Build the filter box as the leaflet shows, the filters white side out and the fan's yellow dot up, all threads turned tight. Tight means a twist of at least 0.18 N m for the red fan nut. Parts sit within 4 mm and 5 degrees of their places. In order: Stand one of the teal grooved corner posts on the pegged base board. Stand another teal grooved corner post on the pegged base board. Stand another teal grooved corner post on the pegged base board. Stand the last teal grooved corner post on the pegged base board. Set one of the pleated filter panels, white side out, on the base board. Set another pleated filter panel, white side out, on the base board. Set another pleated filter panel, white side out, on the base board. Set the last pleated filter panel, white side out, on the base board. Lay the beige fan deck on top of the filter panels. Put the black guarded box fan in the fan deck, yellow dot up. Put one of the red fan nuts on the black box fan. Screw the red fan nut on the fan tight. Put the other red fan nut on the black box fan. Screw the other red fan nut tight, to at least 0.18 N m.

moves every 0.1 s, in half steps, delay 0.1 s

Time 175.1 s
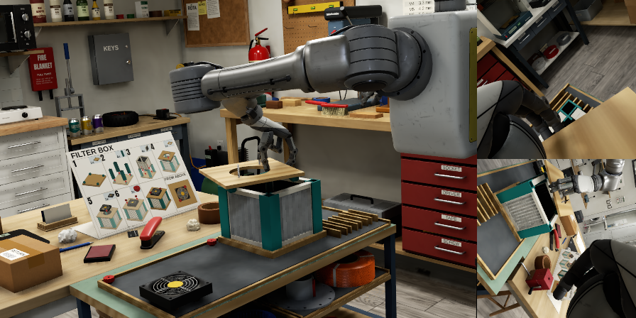C512 R608566768461582541423496436025t514522634i516580635m507547580r489543571e695548699 L524594678499600497410498456048t513482634i526418635m507418635r489453560e476528589

L534510563502462502500t502466491e528500547
L531514557502464502500t502466491e528504543
L524514544502472502500t502466491e525508534
L515512530502480502500t502466491e520504528
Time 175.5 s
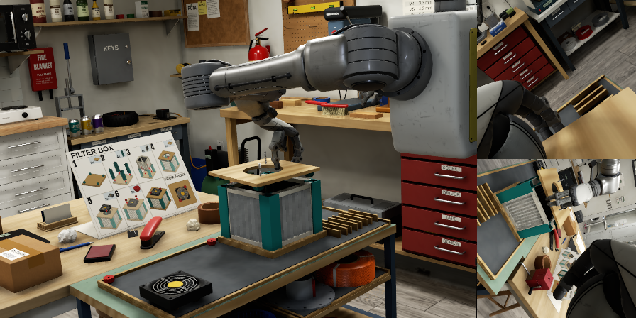C512 R608566768461582541423495436025t514522634i516580635m507547580r489543571e695548699 L531596691499600496424497436048t513482634i526418635m507418635r489453560e482528597

L507508515502488502500t502466491
L504502504t502466491
Lt502466491
Lt502466491
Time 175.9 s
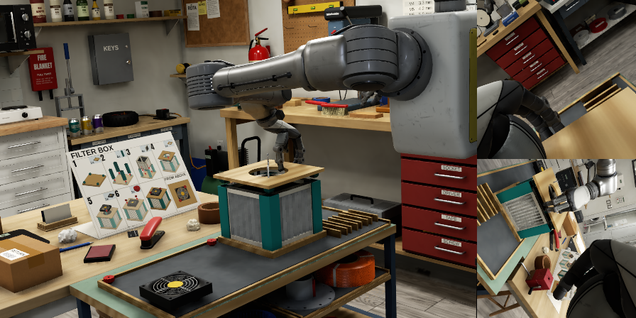C512 R608566768461582541423495436025t514522634i516580635m507547580r489543571e695548699 L532598693499600497427498431048t513482634i526418635m507418635r489453560e483528598

Lt502466491
Lt502466491
Lt502466491
L499496494t502466491
L499496494498500502500t502466491
Lt502466491
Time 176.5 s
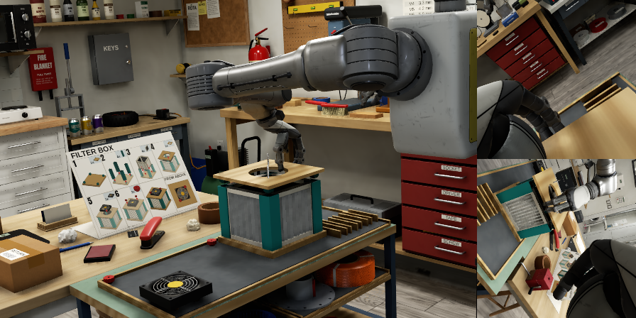C512 R608566768461582541423495436025t514522634i516580635m507547580r489543571e695548699 L532598693499600497427497432048t513482634i526418635m507418635r489453560e482528598

Lt502466491
Lt502466491
Lt502466491
L500500498t502466491
L498502500t502466491
L498506500498498500500t502466491
